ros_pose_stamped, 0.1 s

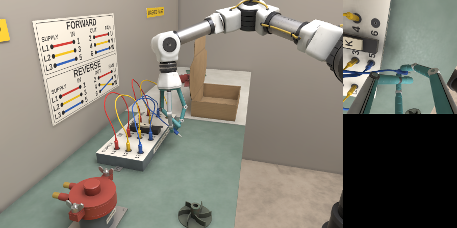R 555 -175 91, -11 11 -99, -95 29 14, 20, tips 0 28 181, 11 2 199, -10 2 198. Base. Camera 313 638 514, 27 -88 -40, -96 -29 0
pose: {position: {x: 0.5550, y: -0.1752, z: 0.0912}, orientation: {x: 0.592, y: -0.802, z: -0.076, w: 0.013}}
gripper: {position: 0.0198}
thumb: {thumb_x: 0.0000, thumb_y: 0.0281, thumb_z: 0.1808}
index: {index_x: 0.0106, index_y: 0.0018, index_z: 0.1986}
middle: {middle_x: -0.0098, middle_y: 0.0020, middle_z: 0.1984}
base: {forward: 0.0000, left: 0.0000, turn_left: 0.000}

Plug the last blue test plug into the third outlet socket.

pose: {position: {x: 0.5750, y: -0.1998, z: 0.1163}, orientation: {x: 0.634, y: -0.767, z: 0.028, w: -0.090}}
gripper: {position: 0.0050}
thumb: {thumb_x: 0.0000, thumb_y: 0.0280, thumb_z: 0.1808}
index: {index_x: -0.0037, index_y: 0.0009, index_z: 0.1936}
middle: {middle_x: 0.0045, middle_y: 0.0008, middle_z: 0.1938}
base: {forward: 0.0000, left: -0.0001, turn_left: 0.000}
